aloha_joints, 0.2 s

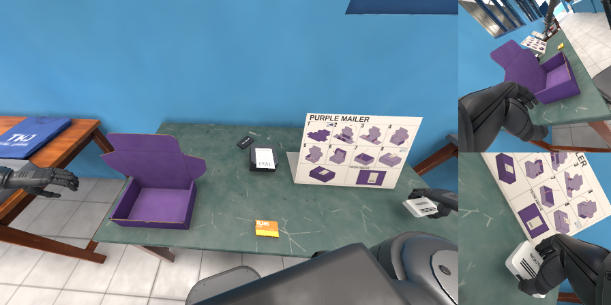R joints 85 125 -116 78 136 -32 -75, 155 -729 854, -2 -21 -98, 100 -9 0, 51, tips 14 9 105, 18 72 105, 4 72 105, -10 71 102, -23 68 92. L joints 93 67 -112 61 -29 79 78, 498 414 932, 3 -21 -98, -14 97 -21, 40, tips 12 -13 104, 18 -66 105, 4 -66 105, -10 -66 102, -23 -68 92. Torso joints 704. Base. Camera 128 -23 1374, 65 -18 -74, -27 -96 0
[1.621, 1.169, -1.952, 1.070, -0.507, 1.375, 1.368, 0.50, 0.012, -0.013, 0.104, 0.018, -0.066, 0.105, 0.004, -0.066, 0.105, -0.010, -0.066, 0.102, -0.023, -0.068, 0.092, 1.492, 2.177, -2.026, 1.356, 2.365, -0.550, -1.306, 0.63, 0.014, 0.009, 0.105, 0.018, 0.072, 0.105, 0.004, 0.072, 0.105, -0.010, 0.071, 0.102, -0.023, 0.068, 0.092, 0.704, 0.000, 0.000, 0.000]

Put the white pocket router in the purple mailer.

[1.619, 1.168, -1.952, 1.067, -0.506, 1.376, 1.366, 0.50, 0.012, -0.013, 0.104, 0.018, -0.065, 0.105, 0.004, -0.066, 0.105, -0.010, -0.066, 0.102, -0.023, -0.068, 0.092, 1.380, 2.185, -1.947, 1.477, 2.318, -0.550, -1.252, 0.45, 0.014, 0.031, 0.101, 0.018, 0.058, 0.104, 0.003, 0.064, 0.104, -0.010, 0.067, 0.102, -0.023, 0.068, 0.092, 0.704, 0.000, 0.000, 0.000]
